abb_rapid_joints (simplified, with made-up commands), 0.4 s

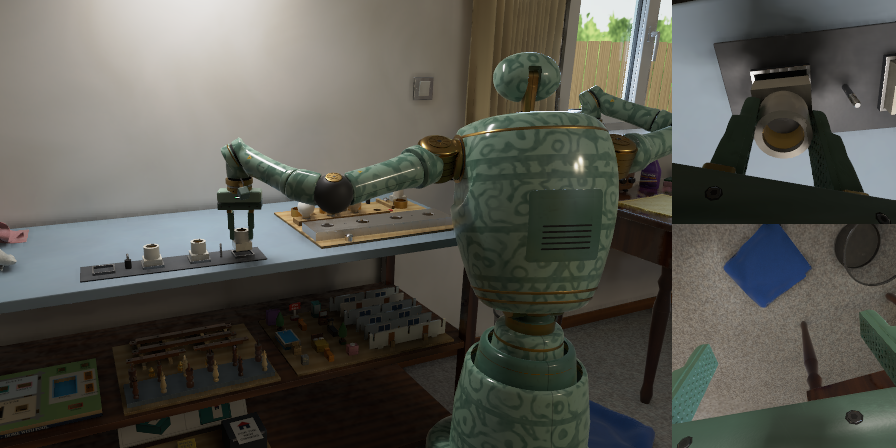R joints 126 73 -90 113 -126 133 -107, 455 -368 176, 0 0 -100, 99 17 0, 110. L joints 128 122 -92 78 123 -130 -3, 169 741 60, 1 -1 -100, 8 100 0, 37. Torso joints 186. Base. Camera -1317 689 522, 95 -13 -28, -13 -99 1
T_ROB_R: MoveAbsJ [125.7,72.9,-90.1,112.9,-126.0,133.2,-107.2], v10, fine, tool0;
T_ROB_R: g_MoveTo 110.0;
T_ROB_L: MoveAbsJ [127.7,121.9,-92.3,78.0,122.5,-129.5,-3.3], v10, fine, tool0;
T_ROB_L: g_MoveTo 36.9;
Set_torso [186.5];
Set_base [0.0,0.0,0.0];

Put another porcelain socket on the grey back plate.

T_ROB_L: MoveAbsJ [128.9,122.6,-94.0,78.8,120.7,-127.6,-4.2], v30, fine, tool0;
T_ROB_L: g_MoveTo 26.9;
